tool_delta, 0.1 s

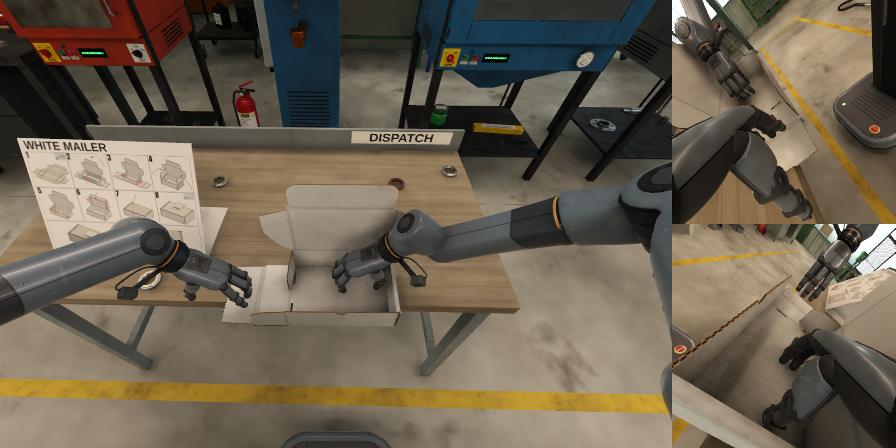R 57 647 349, 0 100 1, -100 0 1, 65, tips 16 4 124, 27 85 124, 6 87 124, -16 88 121. L -266 615 302, -8 100 1, -100 -8 0, 96, tips 17 13 122, 29 -105 124, 6 -107 125, -18 -107 121. Base. Head 0 50. Camera 1465, 0 76 64, 100 0 0

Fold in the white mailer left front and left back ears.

R500496513501500500499t500502500i500502500m500501500r500500500 L544507499500500500499t500500500i500499500m500500501r500500500 B500500500
